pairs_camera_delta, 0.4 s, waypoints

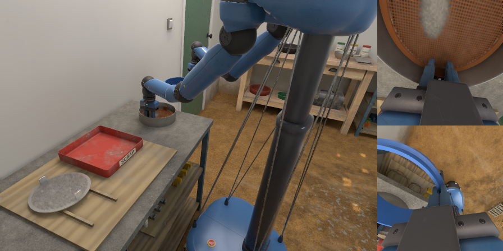R 41 -299 1627, -5 86 50, 92 -16 37, 5. L -222 -31 1388, -5 87 49, 92 24 -32, 25. Base. Camera 703, 6 -87 -50

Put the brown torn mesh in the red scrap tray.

R: position x=+0 y=+0 z=-1 rotation rx=-0.1 ry=-0.1 rz=+0.2 grip=-5 | L: position x=+2 y=-57 z=-40 rotation rx=+0.0 ry=-0.9 rz=-0.4 grip=-25 | base forward=+0 left=+0 turn_left=+0.0
